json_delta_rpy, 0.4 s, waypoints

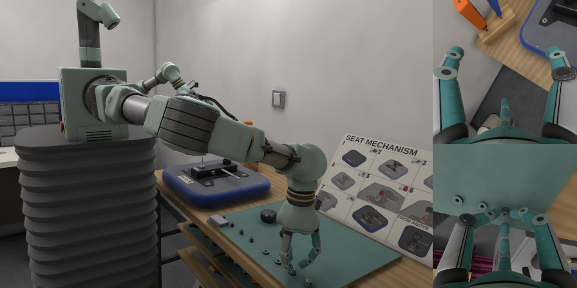R 374 -591 48, 0 0 -100, -19 -98 0, 22, tips 0 -19 147, 16 10 147, -17 10 147. L 536 304 266, 50 -30 -81, -50 -86 1, 142, tips 0 82 147, 71 -41 147, -71 -41 147. Base. Camera -96 -1061 479, 46 85 -24, 88 -47 3

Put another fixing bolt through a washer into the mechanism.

{"right": {"position": {"x": -0.3, "y": -0.5, "z": -16.7}, "rotation": {"roll": -0.2, "pitch": -0.5, "yaw": -0.2}, "thumb": {"thumb_x": 0.0, "thumb_y": 0.0, "thumb_z": 0.2}, "index": {"index_x": 0.1, "index_y": -0.7, "index_z": -0.6}, "middle": {"middle_x": -0.3, "middle_y": 0.2, "middle_z": 0.1}}, "left": {"position": {"x": -0.2, "y": 0.6, "z": 0.0}}, "base": {"forward": 0.2, "left": 0.3, "turn_left": 0.0}}
